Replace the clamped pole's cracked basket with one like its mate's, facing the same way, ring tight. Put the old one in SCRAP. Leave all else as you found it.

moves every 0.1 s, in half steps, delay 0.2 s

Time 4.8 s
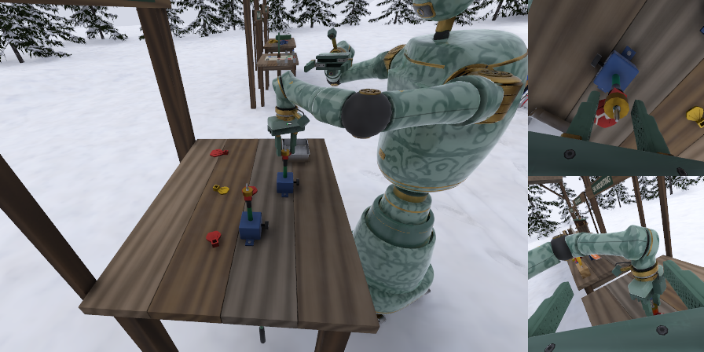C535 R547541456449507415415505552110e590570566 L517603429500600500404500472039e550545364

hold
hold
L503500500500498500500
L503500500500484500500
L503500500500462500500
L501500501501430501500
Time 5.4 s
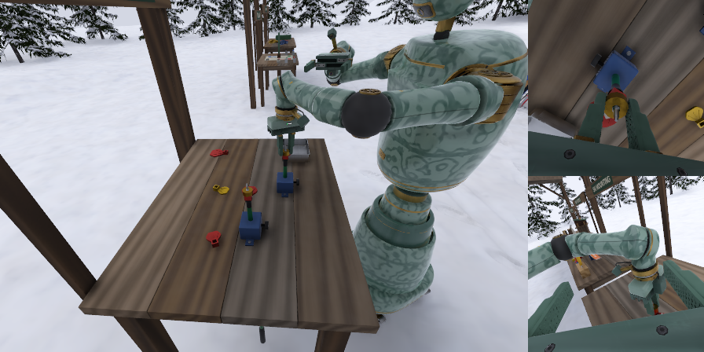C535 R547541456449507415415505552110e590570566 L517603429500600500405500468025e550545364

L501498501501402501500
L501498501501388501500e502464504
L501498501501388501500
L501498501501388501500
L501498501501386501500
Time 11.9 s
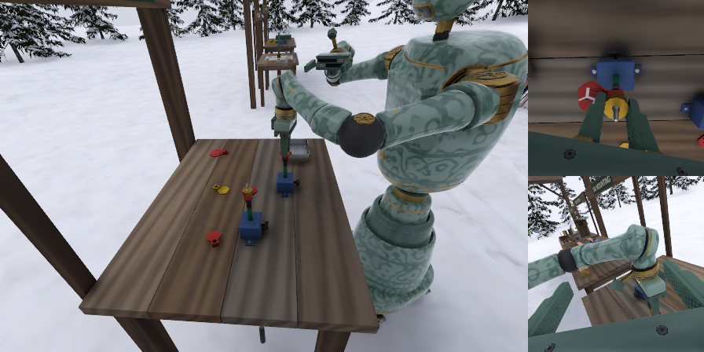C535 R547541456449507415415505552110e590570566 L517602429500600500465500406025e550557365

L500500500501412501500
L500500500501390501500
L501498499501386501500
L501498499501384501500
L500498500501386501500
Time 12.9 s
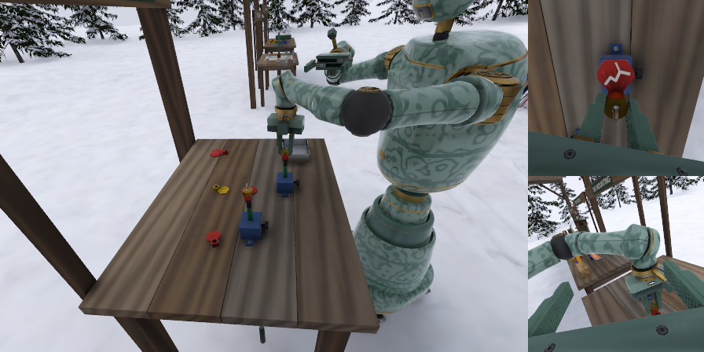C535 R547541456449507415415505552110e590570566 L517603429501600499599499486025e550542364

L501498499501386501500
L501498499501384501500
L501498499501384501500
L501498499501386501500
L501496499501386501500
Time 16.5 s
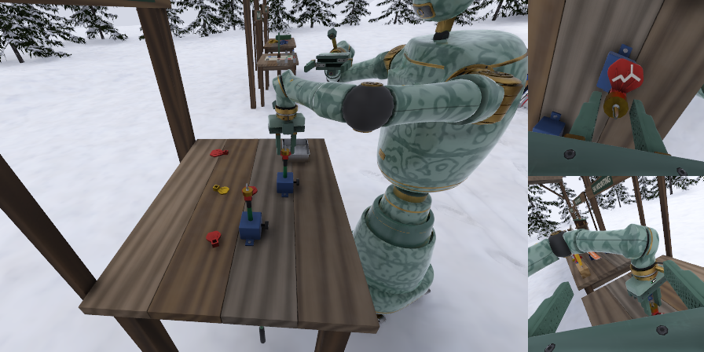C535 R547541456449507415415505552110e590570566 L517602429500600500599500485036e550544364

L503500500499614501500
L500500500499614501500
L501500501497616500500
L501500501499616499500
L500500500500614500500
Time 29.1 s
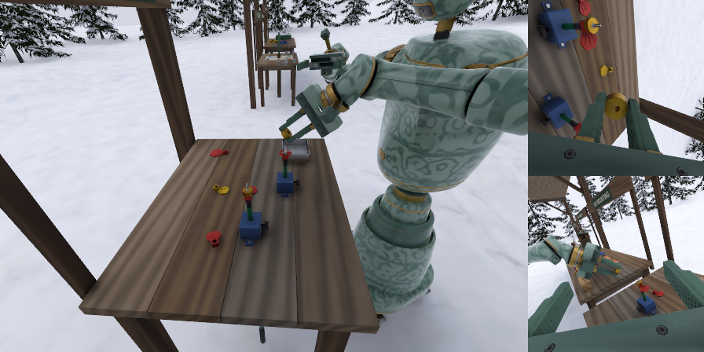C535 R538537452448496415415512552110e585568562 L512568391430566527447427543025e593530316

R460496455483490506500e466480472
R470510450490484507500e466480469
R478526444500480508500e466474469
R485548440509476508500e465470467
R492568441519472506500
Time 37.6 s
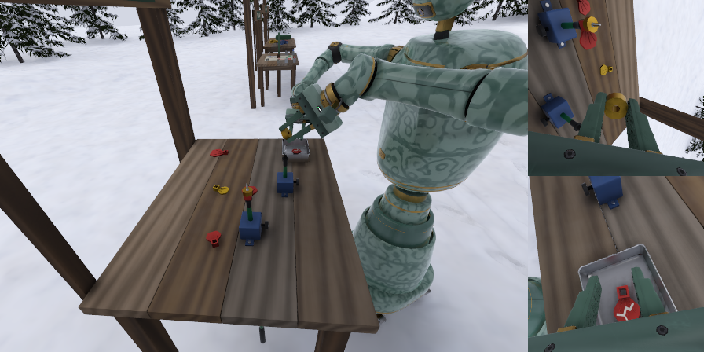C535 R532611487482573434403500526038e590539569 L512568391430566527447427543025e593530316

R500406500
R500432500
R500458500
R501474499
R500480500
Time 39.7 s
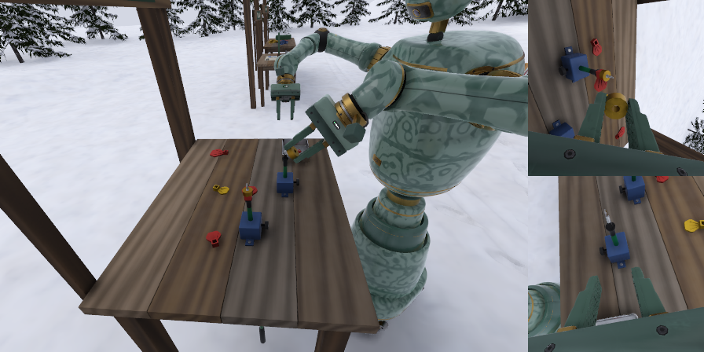C535 R514584457496573432400500506038e555529548 L514568358426566513440427532025e611530300

B527517570
B527517570
B526517568
B524516563
B523514558
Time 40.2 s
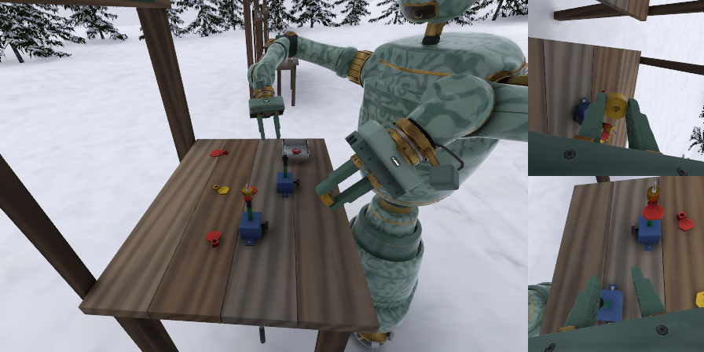C535 R501584414513573433402500481038e518529512 L526568319425566494434427515025e634530287

L501498501 B521513553
B518511546
B514509538
B511506528
B507504518
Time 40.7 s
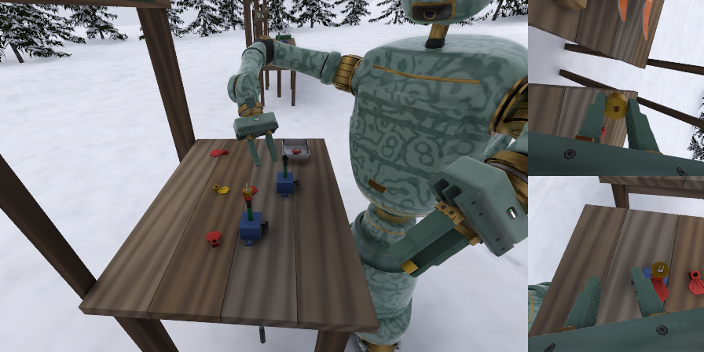C535 R499584379526573437407500462038e497529482 L542568291428566480432427502025e653530281

B503502508
hold
hold
hold
hold
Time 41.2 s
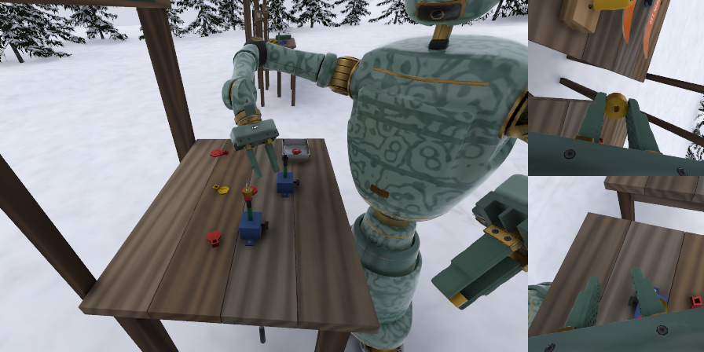C535 R499584372529573438409500458038e494529476 L546568285429566476432427499025e656530280

hold
hold
R482500502499500499510
R459500503497502500500
R432502503496504499500
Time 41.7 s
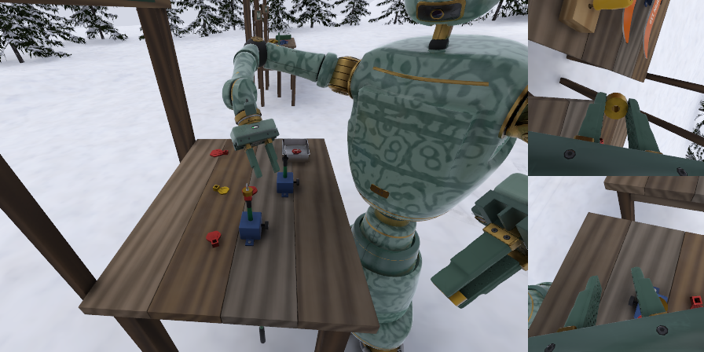C535 R499584372529573438409500458039e494529476 L546568285429566476432427499025e656530280

R411502505494504497500
R400512505494504497500
R401526504493506499500
R412550504491506498500
R424572503491506498500
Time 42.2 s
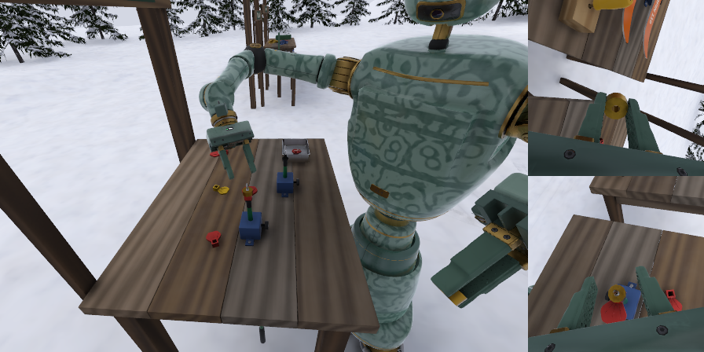C535 R478586373528570434408500461048e492536474 L546568285429566476432427499025e656530280

R443586502493506499500
R458594502493506499500e495554476
R467602500493506499500e496558472
R473602500493506499500
R477594501494506497500
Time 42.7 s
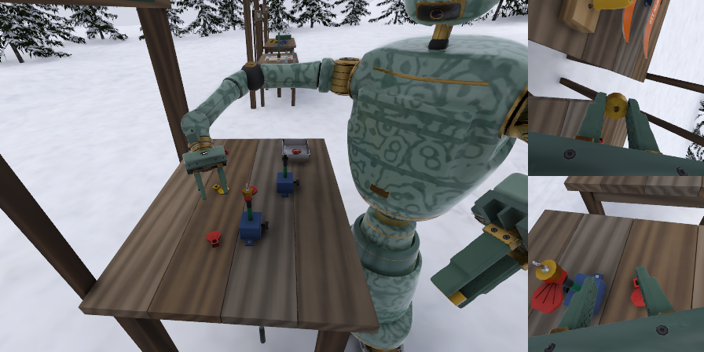C535 R462607374527565428406500465048e490551466 L546568285429566476432427499025e656530280

R480580501496506499500
R487554499497504500500
R493532499
R497512500
hold
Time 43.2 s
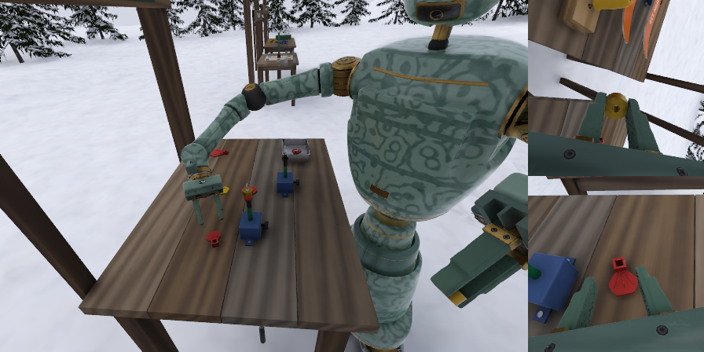C535 R456627374525561425405500469048e491563460 L546568285429566476432427499025e656530280

hold
R506506481500500500490
R511516461
R516526453
R515530457
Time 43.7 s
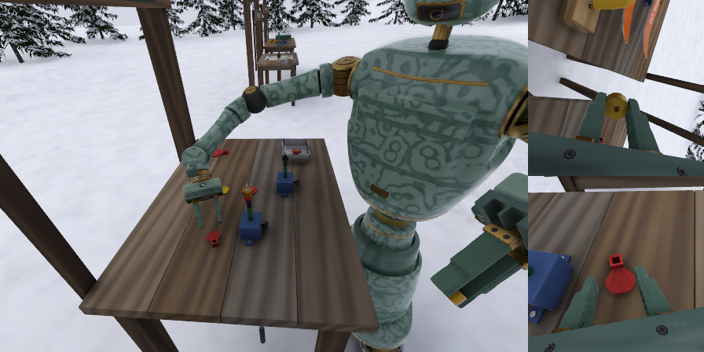C535 R457629372525561425405500469038e491565457 L546568285429566476432427499025e656530280

R511526467
R509518478
R505508488
R501502496
hold
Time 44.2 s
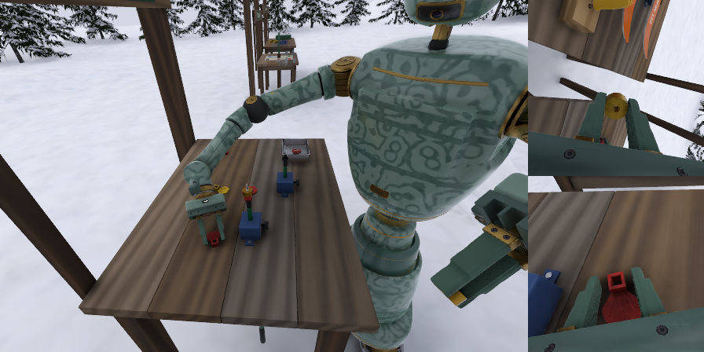C535 R460636363525561425405500468038e492570449 L546568285429566476432427499025e656530280

R501498501500500500462
R501498501
hold
hold
R500496500
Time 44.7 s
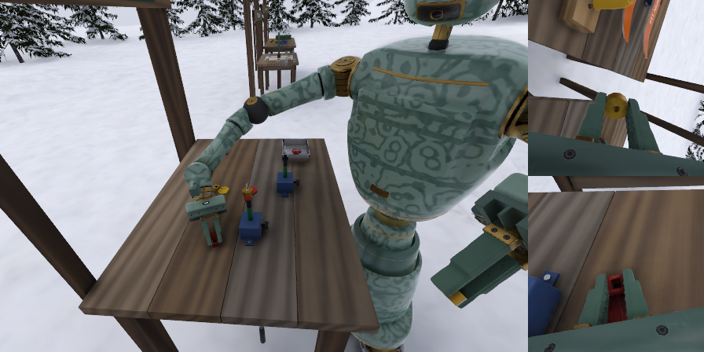C535 R460636362525561425405500469018e492570449 L546568285429566476432427499025e656530280

R500476500
R500452500
R500428503
R500418503e488444527
R501428501e491452519
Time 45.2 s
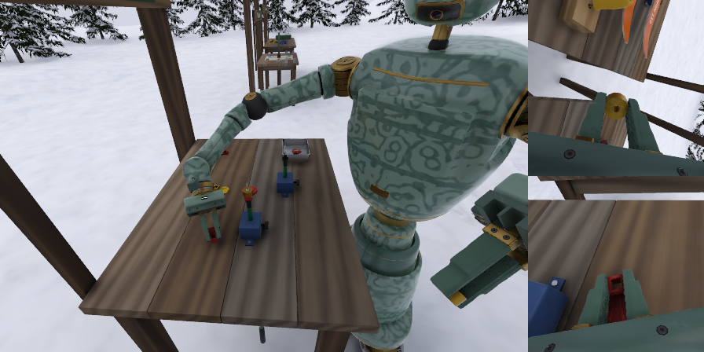C535 R460627362525561425405500469018e491564453 L546568285429566476432427499025e656530280

R503448500e496468513
R501476501e499486507
hold
hold
R500498500
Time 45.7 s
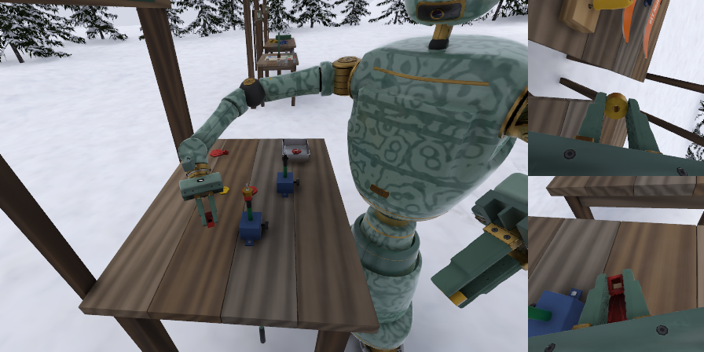C535 R460616363525561425405500469018e489557456 L546568285429566476432427499025e656530280

hold
B497499494
B493496483
B488493470
B483491458
B479490447
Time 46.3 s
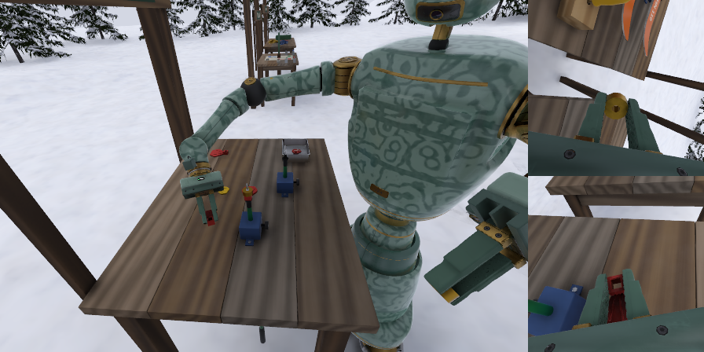C535 R459616369523561424404500472018e493557464 L543568289428566479432427501025e652530281

B475488437
R501498501 B472487431
B470485426
B468485421
B468485421
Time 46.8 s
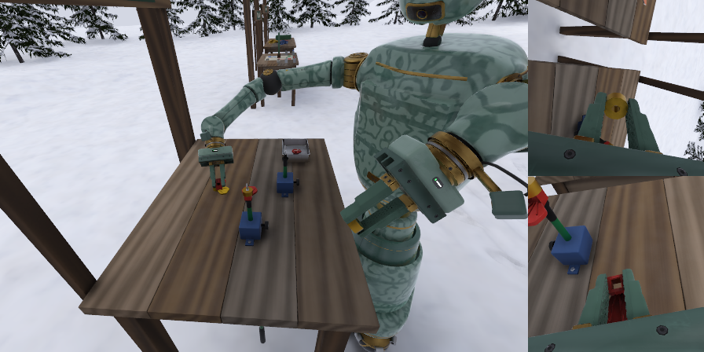C535 R460616416506561421400500493018e516557504 L525568319425566495434427516025e628530289

B468485421
B469485425
B472486431
B474488437
B478490446
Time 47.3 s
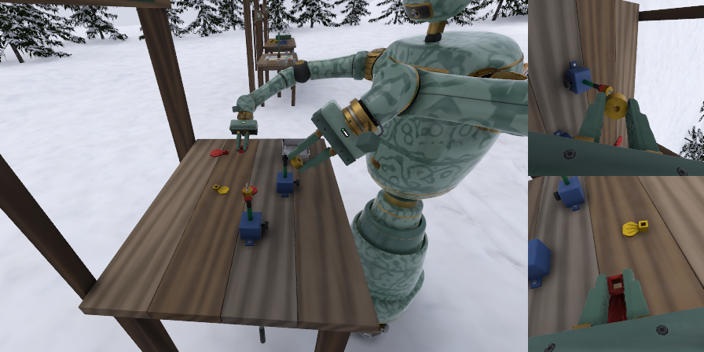C535 R478616475483561422402500521018e554557543 L513568364427566515441427534025e603530306

B483491457
B488493468
B493496481
hold
hold
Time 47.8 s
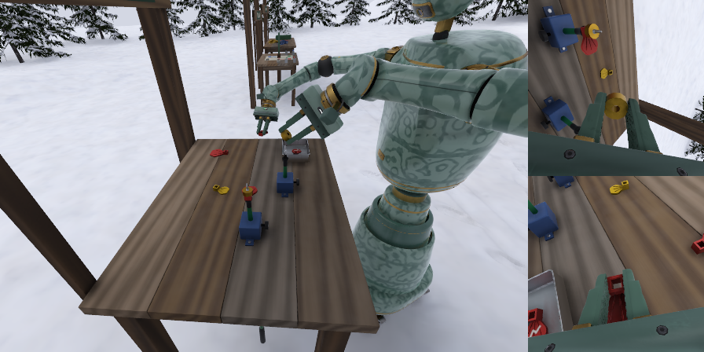C535 R495616506471561426407500537018e578557559 L512567391430566527447427543025e592530317

hold
hold
hold
R504494490500498500500
R505488477
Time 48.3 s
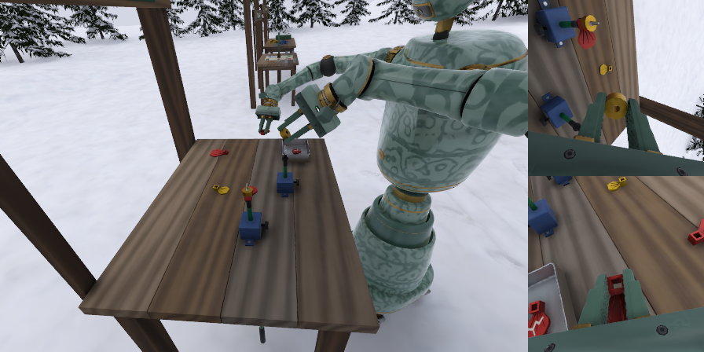C535 R495616506471561427407500537018e578557559 L512568391431566528447427543025e592530317

R506482464500496500500
R508478453500494500500
R511468432500490500500
R516458412500488500500
R517452399500486500500
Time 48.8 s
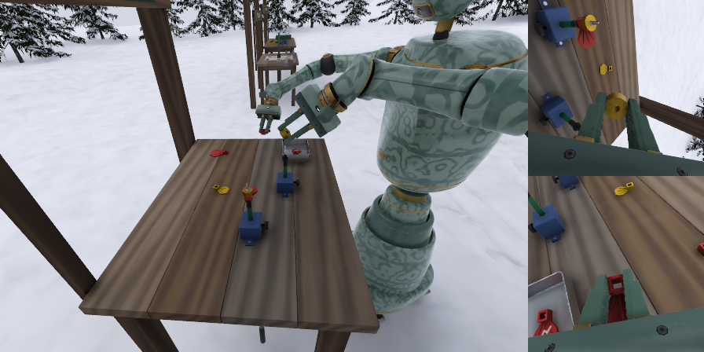C535 R497612498473561425406500534018e576554557 L512568391431566528447427543025e592530317

R517450396500486500500
R517450396499486501500e471466460
R518450395499486501500
R518452397500486500500
R519452400500486500500
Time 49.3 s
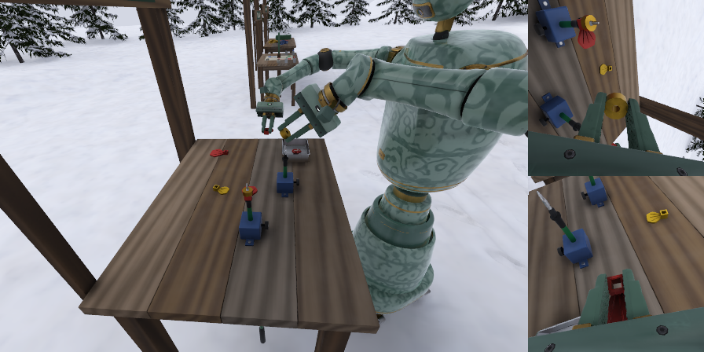C535 R500600471482561423402500522018e569545548 L512568391431566528447427543025e592530317

R514460417500490500500
R512470437499492499500
R507480460
R505488477499496501500
R504490484
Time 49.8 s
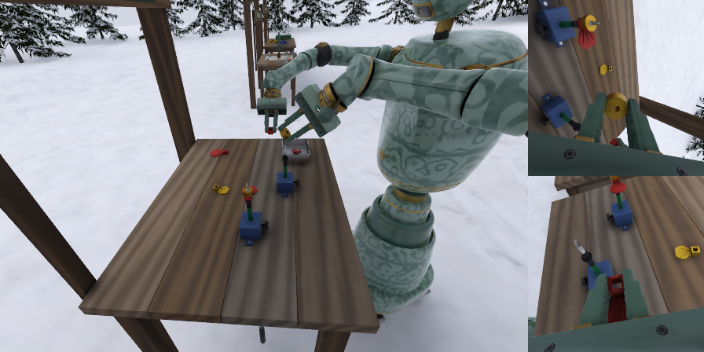C535 R503590449491561421401501512018e564541537 L512568391431566528447427543025e592530317

R504492484500498500500
hold
hold
R501498501
hold
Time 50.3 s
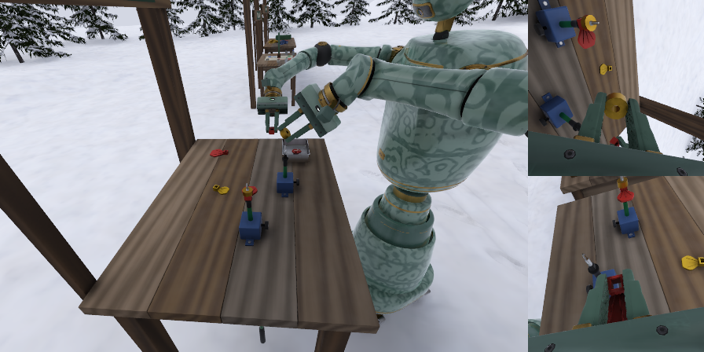C535 R504588445492561421401500511018e563540534 L512568391431566528447427543025e592530317

R503498497
R509500484
R519500468
R531500449
R540500436
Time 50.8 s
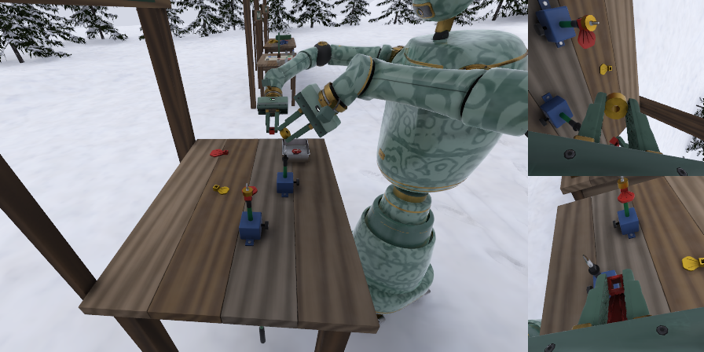C535 R505588443492561421401500511018e563540533 L512568391431566528447427543025e592530317

R541500432
R537504436497500500500e492484465
R525520461e493500478
R509536487e494522489
R503548500
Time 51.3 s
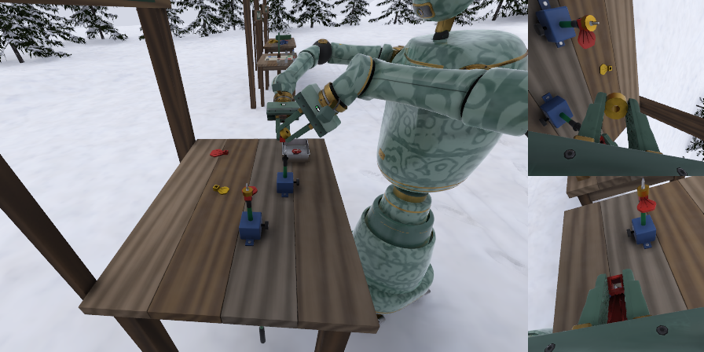C535 R514589427492560420401500511018e561537526 L512568391431566528447427543025e592530317

R499546501
R500538500
R503526500
R501522501
R501518501
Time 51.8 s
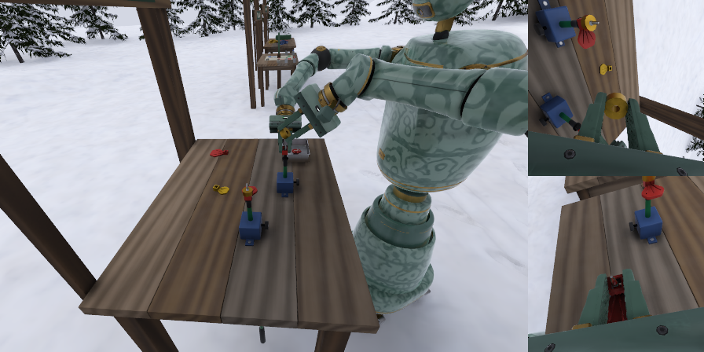C535 R514600427492560420401500511018e560545526 L512568391431566528447427543025e592530317

R500512500
R500504500
hold
hold
R500502500501500499520 L502506510498498493500
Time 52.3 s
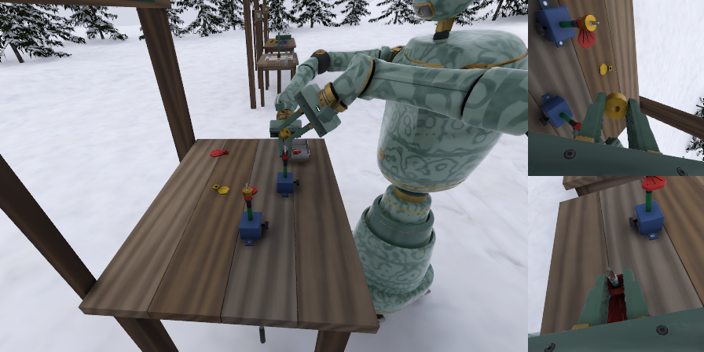C535 R514603427492560420401500511018e560547525 L512568391430566528447427543025e592530317

L502512521497496486500
L501520537495492476500
R502498504 L505526548493490469500
R502486518 L508530556493488466500
R503474535 L509530558492488465500
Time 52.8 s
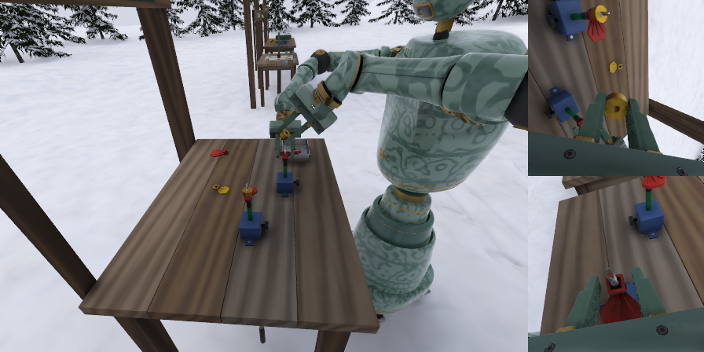C535 R514604427492560420401501511038e560546525 L512572398441578522434438543025e583522324

R504458558500502503500 L509530558492488465500
R503448576503506506500 L509528558493488463500
R495448588505512510500 L509528558493490463500
R488452592508518512500 L508528556493490463500
R483454596509520514500 L508528556492488465500
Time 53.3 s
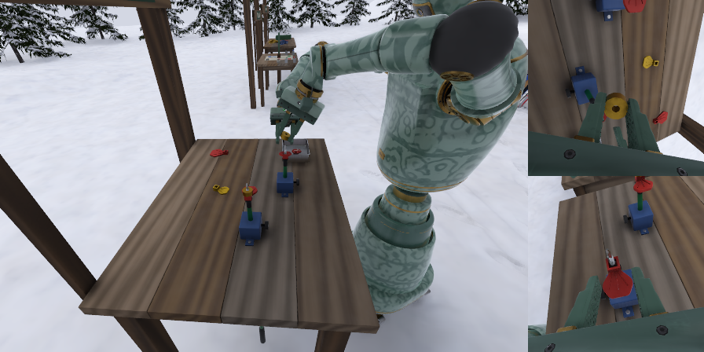C535 R514593443486561422401496515038e565537539 L515580413467594510414466539025e567511345

R481454591508520515500 L508526556493488466500
R485462578506518514500 L509522549495490470500
R487468564506516511500 L507516539496494478500
R492480541505510507500 L505510527498496485500
R497488524503506503500 L504508517498496490500
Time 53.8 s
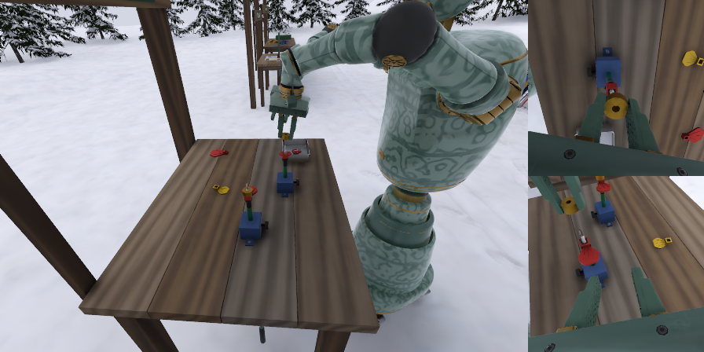C535 R510583465465562430407483531038e576523552 L517587427495600501405495532025e557512366

L503504508500498494500
hold
R501498499 L501498499500500500500
hold
L500502500
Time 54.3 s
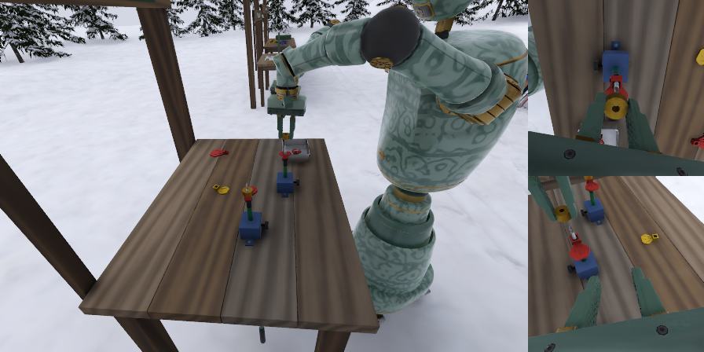C535 R510581468463563432408482534038e578522553 L517588429500600500405500530025e556513369

L500516500
L501530499
L500540497
L500542497
L500538500
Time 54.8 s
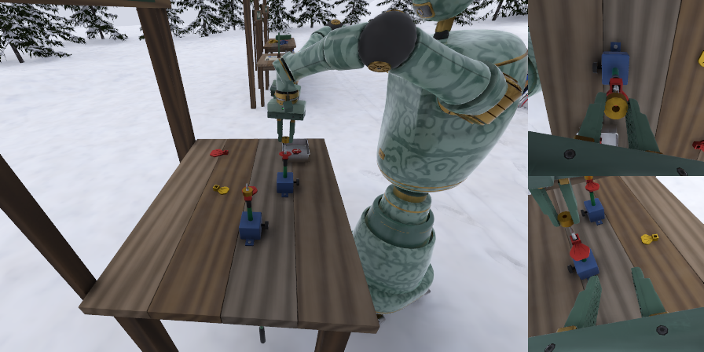C535 R510581468463563432408482534038e578522553 L517594429500600500405500530025e554516369

L500534500
L500526500
L500520500500504500500
L501512499497528500500
L501504499497556500500
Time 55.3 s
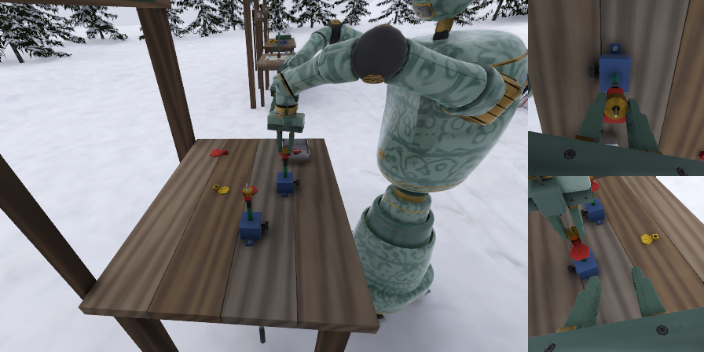C535 R510581468463563432408482534038e578521553 L517602429500600500405500531025e552520370

L501502499499584501500
L501502499499600501500
L501502499497610500500
L501502499497612500500
L503502497497612500500
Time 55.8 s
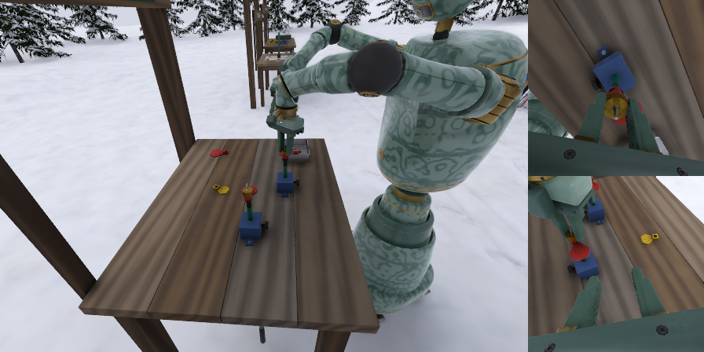C535 R510581468463563432408482534038e578522553 L517602429500600500451500587025e551527367

L503502497497612500500e497526492
L503502497497612500500
L503502497497614500500
L501502496497614500500
L501502496497612500500
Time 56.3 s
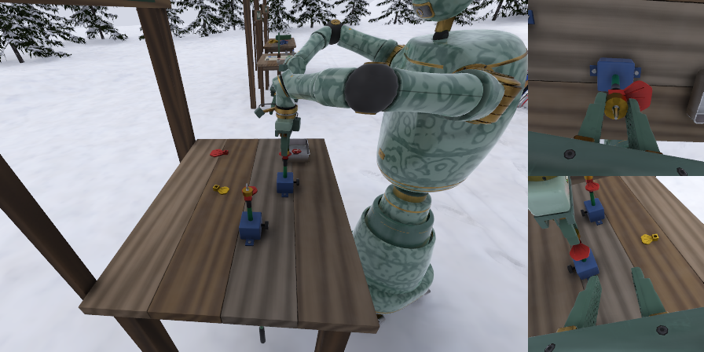C535 R510581468463563432408482534038e578522553 L517602429500600501548499588025e550535364

L501502496496612502500
L503502494496612502500
L503502494496612502500
L503502494496614502500
L501502496497612503500
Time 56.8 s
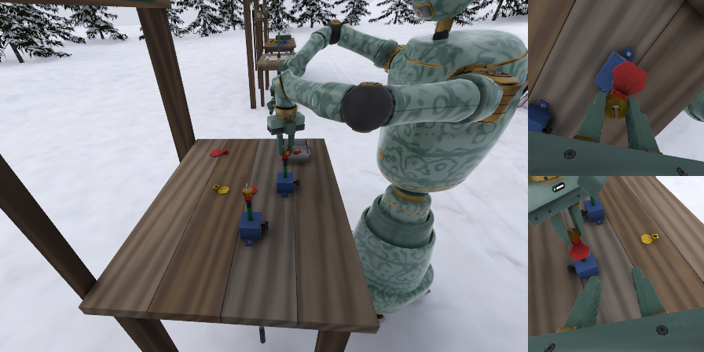C535 R510581468463563432408482534038e578522553 L517602429501600501600499506025e549543363

L501502496497614503500
L501502496496612502500
L501502496497612500500
L501502496499612501500
L501502496499614501500
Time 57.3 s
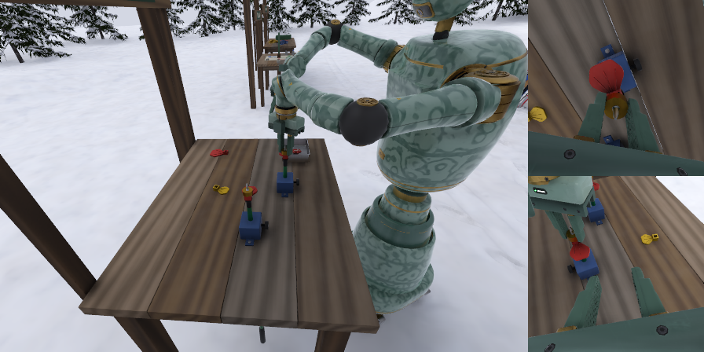C535 R510581468463563432408482534038e578522553 L517602429500600500559500419025e549551364

L501502496497612500500
L501502496497612500500
L501502496497612500500
L501502496497612500500
L501502496497612500500
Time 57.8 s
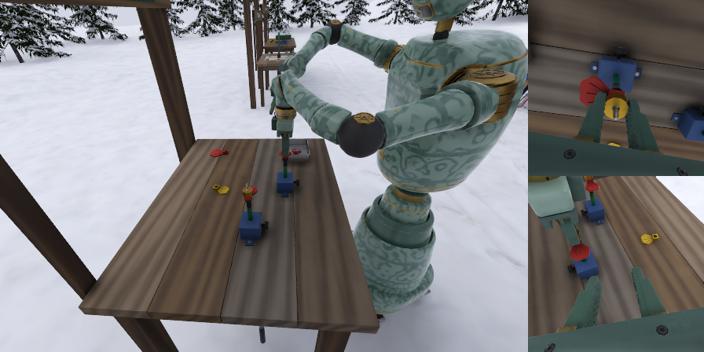C535 R510581468463563432408482534038e578522553 L517602429501600501463501407025e550558365

L501502496497604500500e503536511
Re498492493 L503502497499568501500
L503502497499530501500
hold
hold
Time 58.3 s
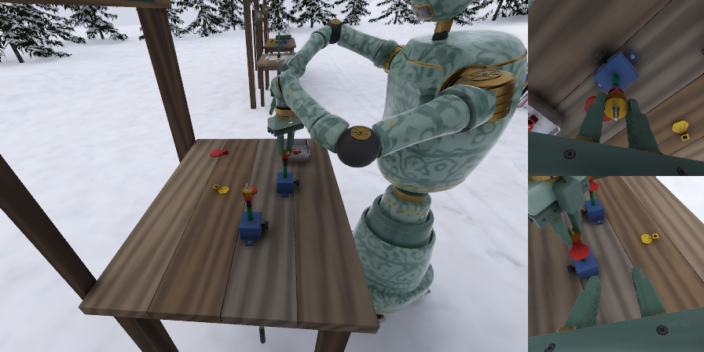C535 R510581468463563432408482534038e578520553 L517602429501600501412501453025e551565367

L503502497499500501511
hold
hold
hold
L500498500500492500500
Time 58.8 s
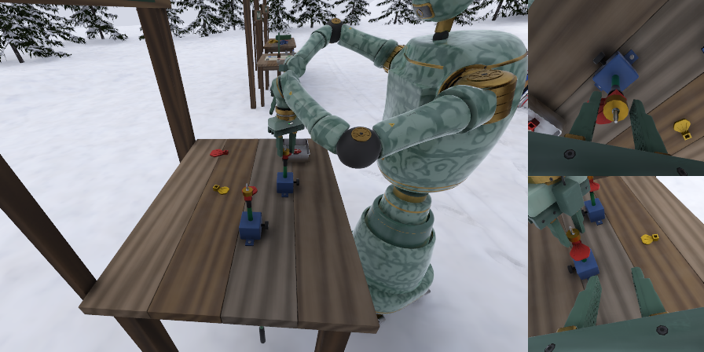C535 R510581468463563432408482534038e578520553 L517602429500600500411500454036e551565366

L500498500500454500500
L501498499500412500500
L501498499501388501500
L500498500501384501500
L500498500501386501500
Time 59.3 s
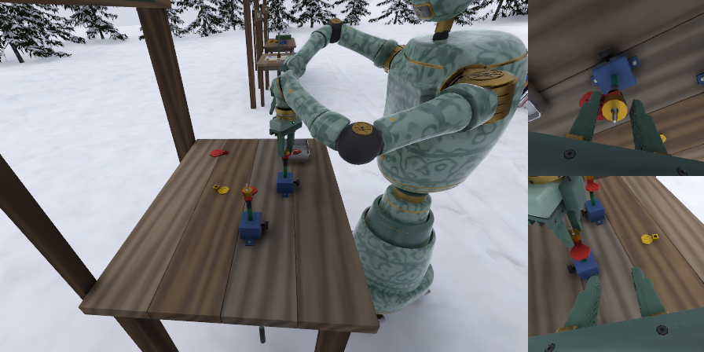C535 R510581468463563432408482534038e578520553 L517602429500600500447500415036e550560365

L500498500501386501500
L501498499501386501500
L501498499503384500500
L501498501503384500500
L500498500501386499500
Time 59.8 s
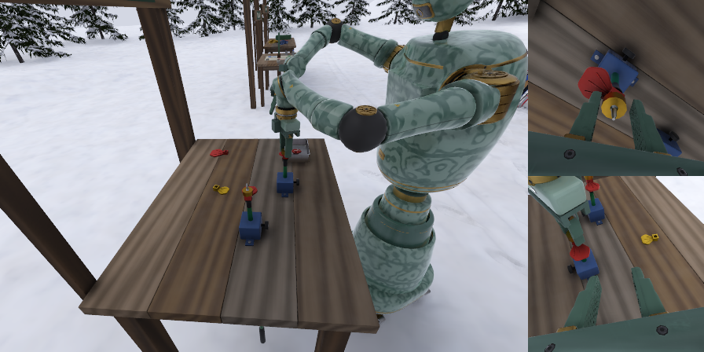C535 R510581468463563432408482534038e578520553 L517602428499600500547500412036e550551363

L500498500501384499500
L501498501501386501500
L503498500501386501500
L501498499503384500500
L500498500503386500500
